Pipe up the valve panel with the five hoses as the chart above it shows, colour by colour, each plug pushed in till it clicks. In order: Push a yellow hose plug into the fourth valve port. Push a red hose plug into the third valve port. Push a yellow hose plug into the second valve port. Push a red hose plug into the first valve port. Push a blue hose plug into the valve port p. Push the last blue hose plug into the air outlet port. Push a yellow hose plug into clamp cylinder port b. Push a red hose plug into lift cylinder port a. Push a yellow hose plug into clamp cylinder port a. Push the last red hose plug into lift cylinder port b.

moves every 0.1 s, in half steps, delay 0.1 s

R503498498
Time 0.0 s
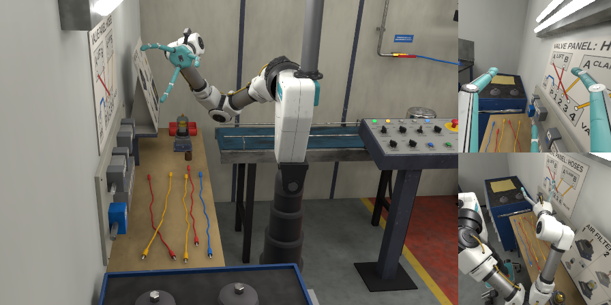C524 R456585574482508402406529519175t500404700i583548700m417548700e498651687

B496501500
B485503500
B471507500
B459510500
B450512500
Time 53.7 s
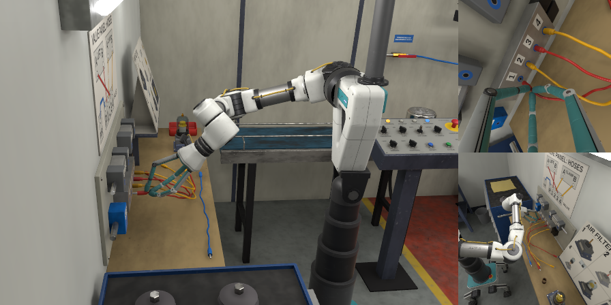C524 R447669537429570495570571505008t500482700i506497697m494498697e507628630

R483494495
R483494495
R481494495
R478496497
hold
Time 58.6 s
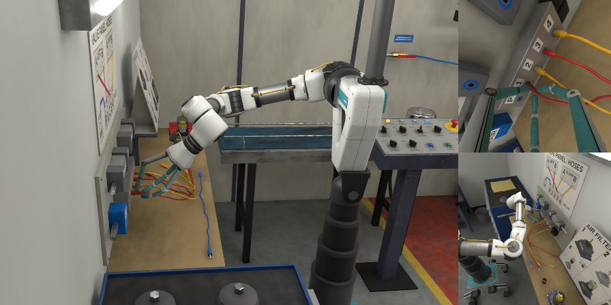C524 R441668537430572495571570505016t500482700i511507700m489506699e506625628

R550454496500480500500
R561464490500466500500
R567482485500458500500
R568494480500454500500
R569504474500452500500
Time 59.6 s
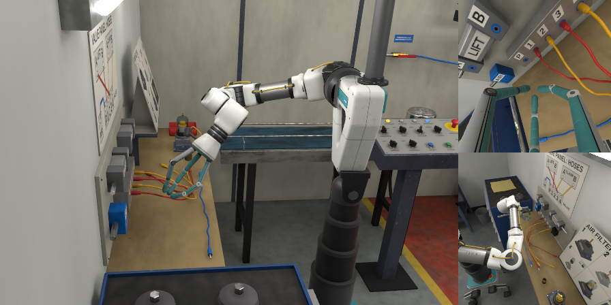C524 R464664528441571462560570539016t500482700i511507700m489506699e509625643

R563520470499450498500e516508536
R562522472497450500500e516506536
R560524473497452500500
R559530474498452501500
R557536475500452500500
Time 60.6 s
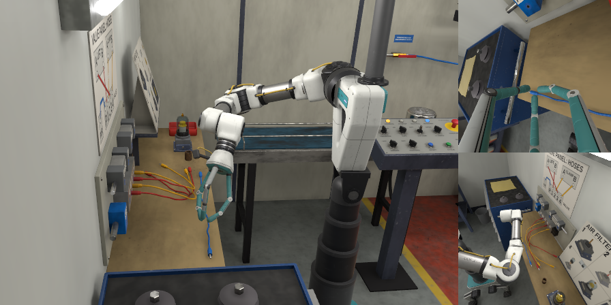C524 R490677516479571433521570568016t500482700i511507700m489506699e515630653

R515560478500466500500
R510556477
R506538482
hold
R502506496
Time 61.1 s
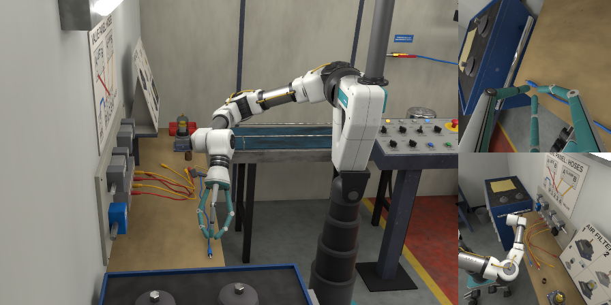C524 R495689512494571430506571571016t500482700i511507700m489506699e516636650

hold
hold
hold
R494502489
R489506483
R490512480
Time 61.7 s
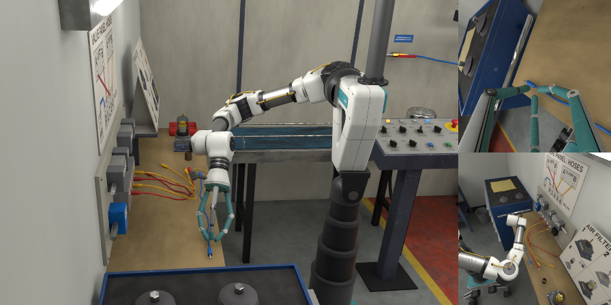C524 R494690511494571430506571571016t500482700i511507700m489506699e516637649

R495516484
R499518488
R501516492
R502510493
hold
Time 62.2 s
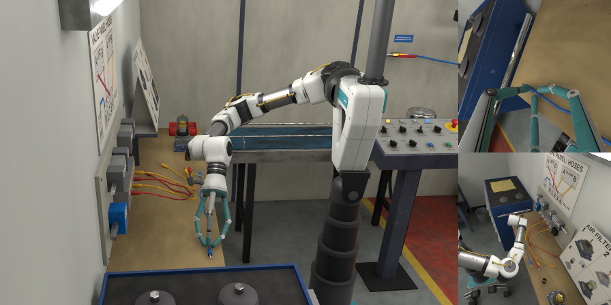C524 R493693508494571430506571571016t500482700i511507700m489506699e516639646

Ri501501500
Ri502502500m499501501
Ri502503500m498502501
Ri502504501m497503502
Ri481491493m518491493
Ri479490492m520490492
R500500497
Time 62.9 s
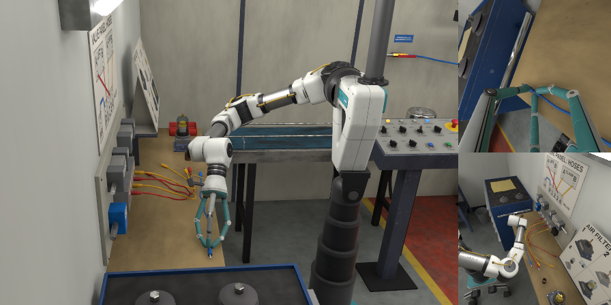C524 R493694508494571430506571571008t500482700i506503697m494502698e516639646

Rm515496494
Ri485497494
hold
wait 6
R502474499500504500500
R497450502500510500500
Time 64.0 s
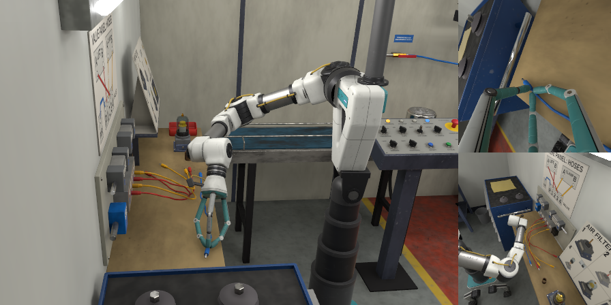C524 R492694508494571430506571571007t500482700i506499697m494499697e516639646

R477432516500520500500e489458521
R454430532500532500500
R428434547500540500500
R414438555500546500500
R409440559500548500500
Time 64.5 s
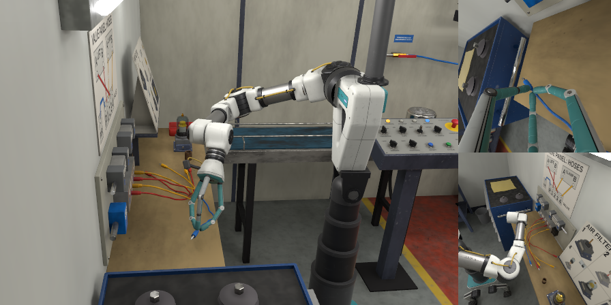C524 R483681514481571432519571568007t500482700i506499697m494499697e514632650

R414442555501550502500
R437452542501550502500
R460462527501550502500
R476470514500550500500
R483470508501550502500
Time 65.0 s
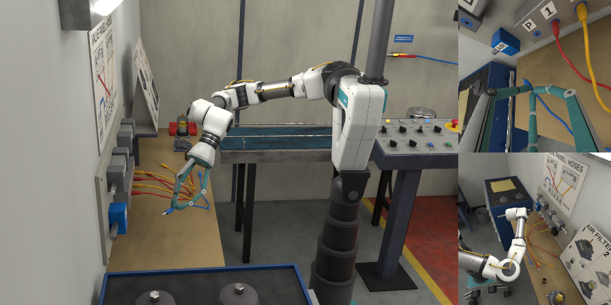C524 R467672524459571443541571557007t500482700i506499697m494499697e514626653

R484472505501550502500
R484476505500550503500
R480482503500550503500
R478490502500550503500
R478498497501550502500e481500434
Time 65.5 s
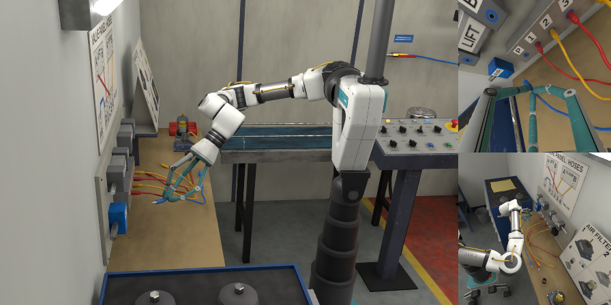C524 R462667527441570460558571539007t500482700i506499697m494499697e510626646

R475502494501550502500
R474504490500550503500
R473504488500548503500
R470506488500540503500
R467506490501528502500e492490451
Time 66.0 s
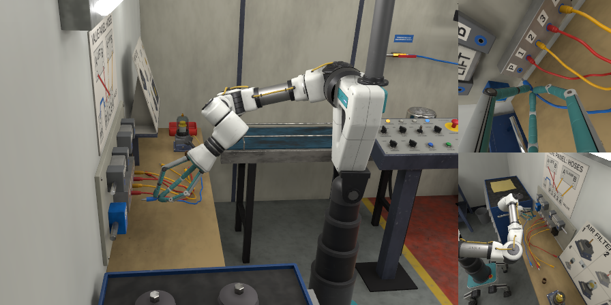C524 R455668528430569482567572517007t500482700i506499697m494499697e507627631

R475504494501516502500e492484473
R486500496
hold
hold
R502498499500500500500
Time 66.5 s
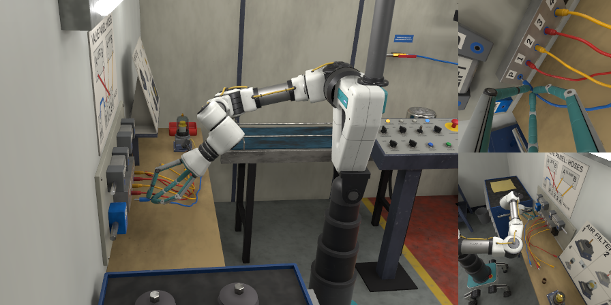C524 R451669527428569490568572510007t500482700i506499697m494499697e505625624

hold
hold
hold
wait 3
R493498495501502494500
R487498493501502492500
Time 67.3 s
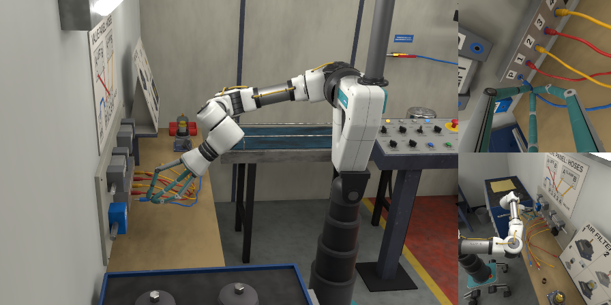C524 R451669527428569489568572510007t500482700i506499697m494499697e505625624

R481496492
R482498494
R483496495
R483496495
R483494495
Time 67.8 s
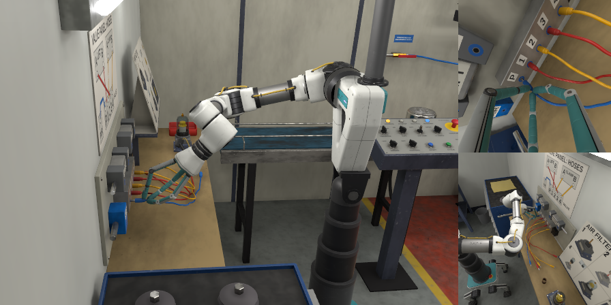C524 R448669527431572490571570510007t500482700i506499697m494499697e505624622

R482494496
R479494496
R479494496
R482496496
hold
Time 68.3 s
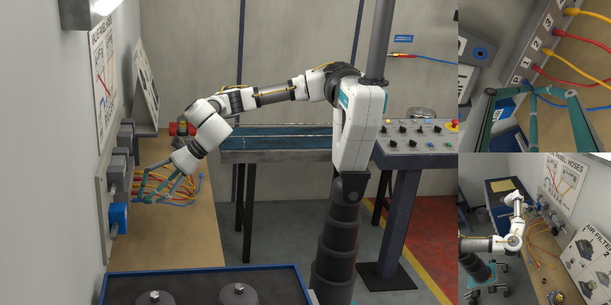C524 R445668526431572490571569510008t500482700i506502697m493501698e505623622

hold
hold
R490498500
R486498501
R483498501
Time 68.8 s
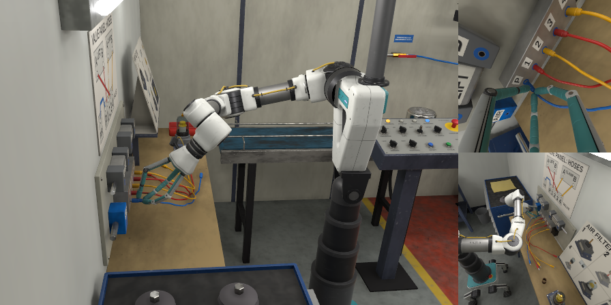C524 R444668526431572490571569510008t500482700i506503697m493503698e505623621

R477496500
R476496499
R474494500
R472494499
R470494501500502503500m516490493
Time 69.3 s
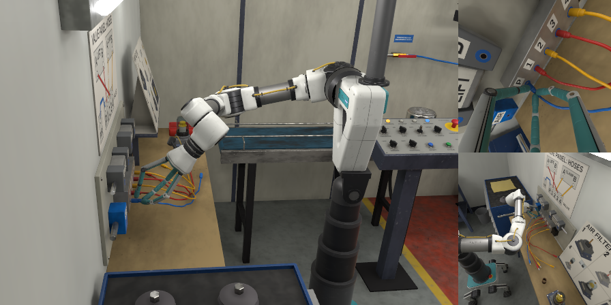C524 R442668526432573490572569510011t500482700i505507697m493506698e505623621

R469494499i485489494
R470496498m517490493
R468496498i484489493
R465498497
R466500499i483487493
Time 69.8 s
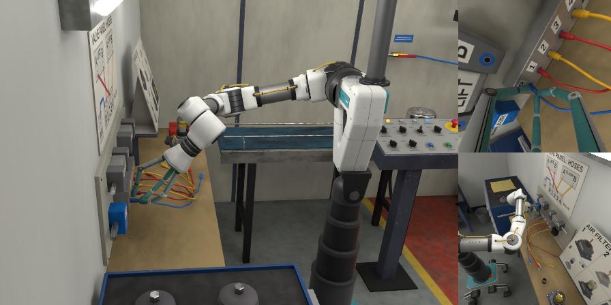C524 R440667525432573490572568510016t500482700i505512697m494510698e504622620

R499502498500500500500
hold
hold
Rm516489493
Rm517490493
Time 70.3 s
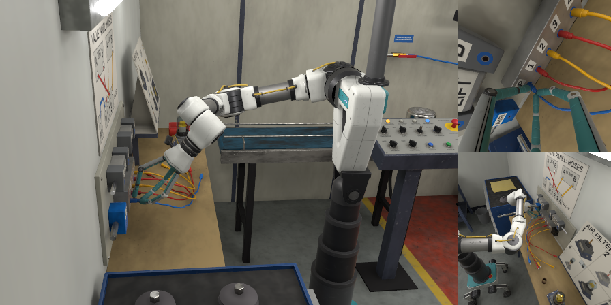C524 R441667526433574490573568510012t500482700i506509697m494507698e505622620

hold
R493498498
R500502497
R504502499
hold
hold
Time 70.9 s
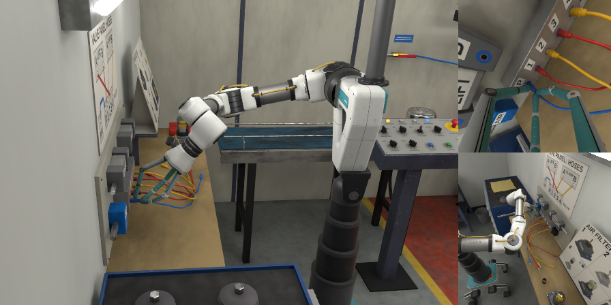C524 R442668526433573490573568510010t500482700i506507697m495505698e505623620

hold
Ri500499501m499501501
Ri503500502m496502502
Ri504500502m495502502
R499500498i503499501m496501501
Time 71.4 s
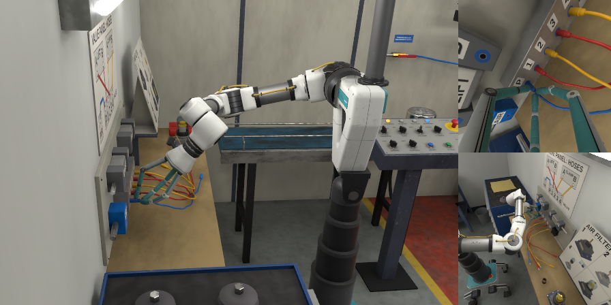C524 R442668526433573490573568510012t500482700i508507699m493505699e505623621

Ri502500500
hold
hold
R502498499
hold
hold
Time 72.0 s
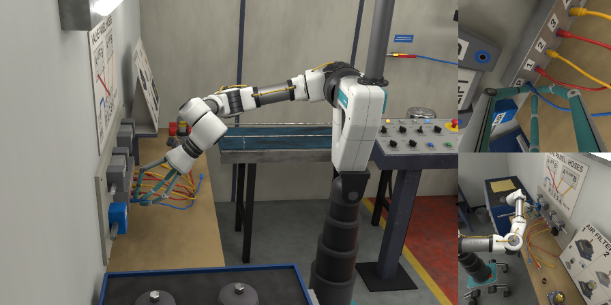C524 R442668526432573490572568510016t500482700i511507699m489506700e505623621

R517478499500502500500
R532458505500508500500
R547452524500520500500e490456500
R553462545500534500500e487438503
R550480567500544500500e487430510
R545494579502548499500e489428509
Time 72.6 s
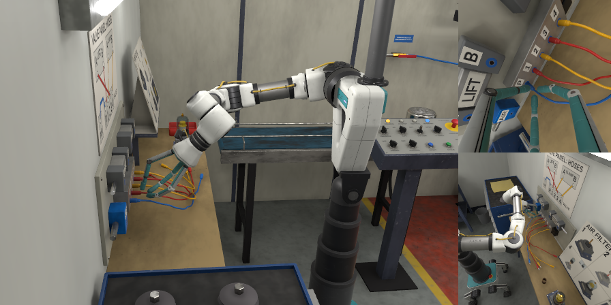C524 R448662529432573496573568503016t500482700i511507699m489506700e503617621

R540504583502548499500e491432512
R538508584502548499500e494434512
R537510586502548499500e497438505
R535510587502550499500e498438507
R533512586500550497500e499444506
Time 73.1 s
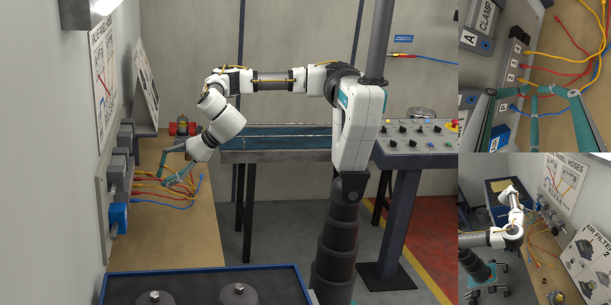C524 R456663548434573518570568479016t500482700i511507699m489506700e502603624

R533512586500550497500e501444512
R533512586500550497500e503444510
R533512586500548500500e504448515
R534514585500548500500e504452515
R534516585500548500500e506456513
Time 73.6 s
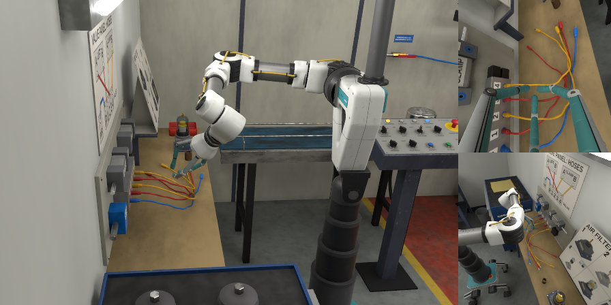C524 R464666568445574539559568456016t500482700i511507699m489506700e502591626

R534520585500550497500e506458511
R533526584500550497500e507458512
R533532581500550497500e506466508
R532538579500548500500e504484512
R531544575500548500500e501512524
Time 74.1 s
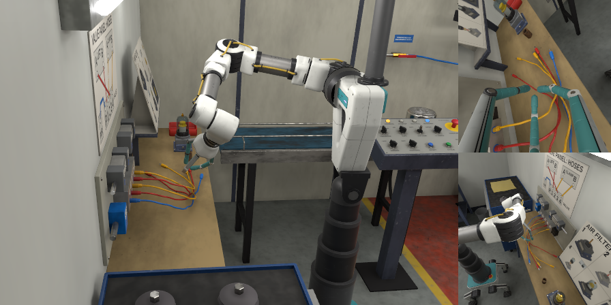C524 R472671587462574555541567438016t500482700i511507699m489506700e503582628

R530552573499548498500e499534531
R525558567499546498500
R516560559500542500500
R509560544502530499500
R504554530
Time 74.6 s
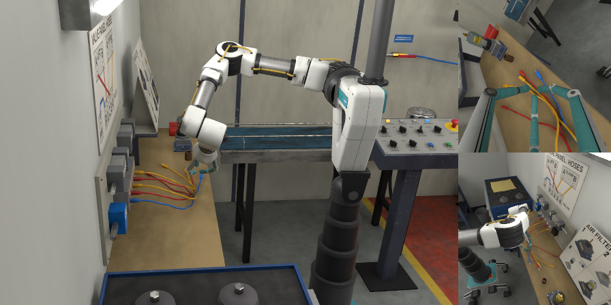C524 R478682602482574564518567428016t500482700i511507699m489506700e503587634

R502536516
R502518506
hold
hold
hold
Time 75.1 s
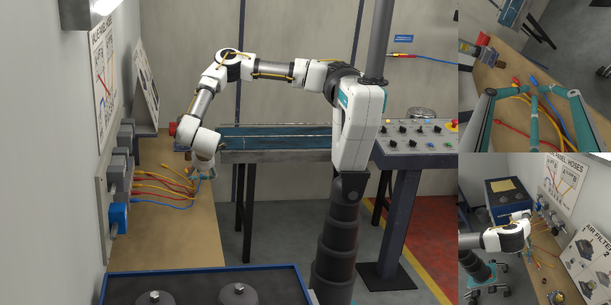C524 R479689607488574566513567427016t500482700i511507699m489506700e503592635

R508502504
R513506510
R513512513
R507514509
R503516508
R501516504
